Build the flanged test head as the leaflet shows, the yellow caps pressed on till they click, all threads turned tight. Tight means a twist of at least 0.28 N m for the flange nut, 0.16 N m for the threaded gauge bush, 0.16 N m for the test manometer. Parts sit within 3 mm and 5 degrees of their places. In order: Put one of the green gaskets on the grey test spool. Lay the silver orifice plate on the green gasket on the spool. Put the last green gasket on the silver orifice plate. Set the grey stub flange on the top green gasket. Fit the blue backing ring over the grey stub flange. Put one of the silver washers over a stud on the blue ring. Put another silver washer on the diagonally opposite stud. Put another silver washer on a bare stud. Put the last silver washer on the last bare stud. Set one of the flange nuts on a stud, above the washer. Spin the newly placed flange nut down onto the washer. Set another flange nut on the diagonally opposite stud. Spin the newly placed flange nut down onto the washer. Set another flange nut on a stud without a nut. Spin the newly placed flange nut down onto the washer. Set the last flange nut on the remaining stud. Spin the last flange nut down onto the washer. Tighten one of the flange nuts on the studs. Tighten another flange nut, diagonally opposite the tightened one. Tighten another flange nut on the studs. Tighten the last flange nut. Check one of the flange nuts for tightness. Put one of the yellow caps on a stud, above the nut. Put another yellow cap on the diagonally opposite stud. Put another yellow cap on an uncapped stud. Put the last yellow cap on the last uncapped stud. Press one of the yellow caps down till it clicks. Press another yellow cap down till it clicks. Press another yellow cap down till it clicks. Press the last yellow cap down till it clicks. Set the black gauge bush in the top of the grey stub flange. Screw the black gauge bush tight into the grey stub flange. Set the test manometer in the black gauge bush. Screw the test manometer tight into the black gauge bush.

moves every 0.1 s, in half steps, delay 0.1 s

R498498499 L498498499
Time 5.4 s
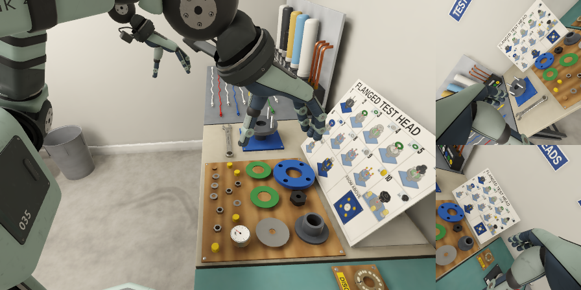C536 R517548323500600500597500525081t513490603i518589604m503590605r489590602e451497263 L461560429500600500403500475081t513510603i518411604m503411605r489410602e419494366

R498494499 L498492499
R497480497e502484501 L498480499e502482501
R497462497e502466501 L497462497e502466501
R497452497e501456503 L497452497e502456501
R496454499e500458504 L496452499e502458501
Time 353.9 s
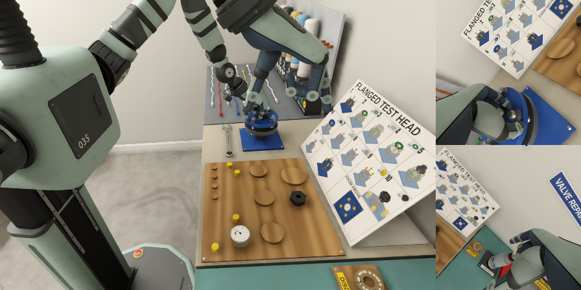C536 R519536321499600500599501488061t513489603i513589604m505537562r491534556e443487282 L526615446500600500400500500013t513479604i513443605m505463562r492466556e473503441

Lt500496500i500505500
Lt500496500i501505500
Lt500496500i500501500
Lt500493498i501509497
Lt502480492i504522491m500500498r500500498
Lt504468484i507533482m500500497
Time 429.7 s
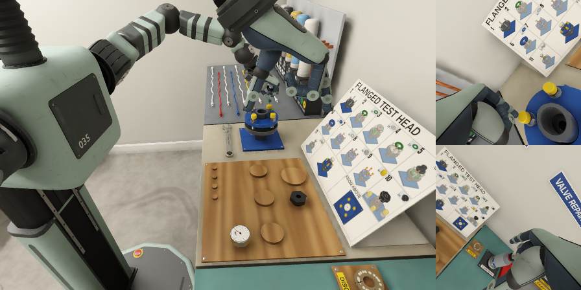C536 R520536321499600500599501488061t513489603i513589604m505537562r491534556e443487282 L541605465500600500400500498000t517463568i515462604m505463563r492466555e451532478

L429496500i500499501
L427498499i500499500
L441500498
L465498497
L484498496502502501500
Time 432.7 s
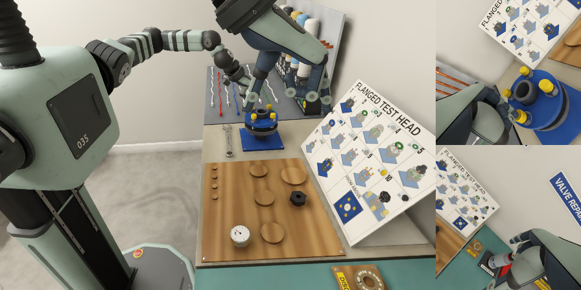C536 R519536320499600500599501488061t513489603i513589604m505537562r491534556e443487282 L525608465501600500400501499000t517463568i515461604m505463563r492466555e436549485

L490522504
L490524504
Li499496501
hold
L488524504500500504500
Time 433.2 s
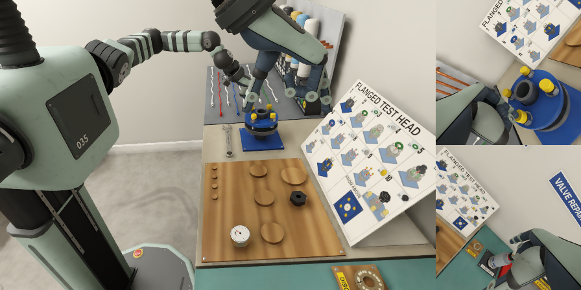C536 R519536320500600500599501488061t513489603i513589604m505537562r491534556e443487282 L525609465502600500400502499000t517463568i515462603m505463563r492466555e435550485

Li499494502
L488524504i499493502
Li499494502
L488530504i500498501
L488534504i499495502
Li500499501
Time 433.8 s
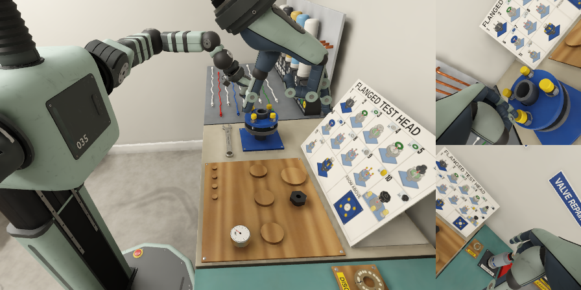C536 R519536320500600500599500488061t513489603i513589604m505537562r491534556e443487282 L525609465503600500400503498000t517463568i515462603m505463563r492466555e435550485

Li499497501
Li499498501
Li500499500
L483532504
L484524502
L487514501i500501500
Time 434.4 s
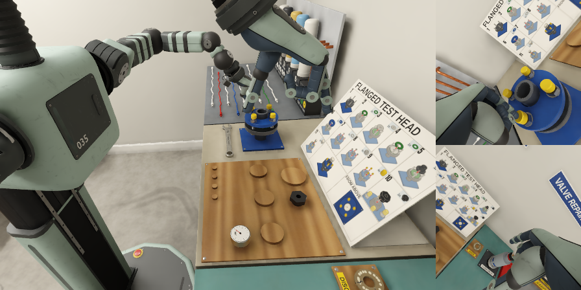C536 R519536320499600500599501488061t513489603i513589604m505537562r491534556e443487282 L525609465503600500400503498000t517463568i515463602m505463563r492466555e435550485

L490502498i500499501
L493492497i500504499
L494484498i500503499
L496476499
L496480499i499497502
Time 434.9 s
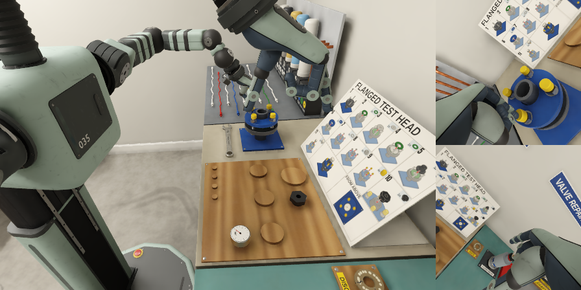C536 R519536321499600500599501489061t513489603i513589604m505537562r491534556e443487282 L525607465500600500400500498000t517463568i515465602m505463563r492466555e436549485

Li499496502
Li499496502
hold
hold
hold
L497498497
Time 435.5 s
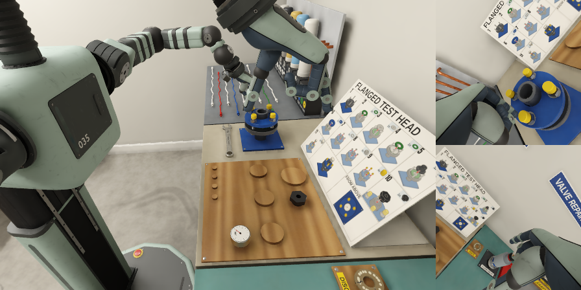C536 R519536321499600500599501488061t513489603i513589604m505537562r491534556e443487282 L525605465500600500400500499000t517463568i514460605m505463563r492466555e436548485

L498498495
hold
hold
hold
L497498481
L499498461
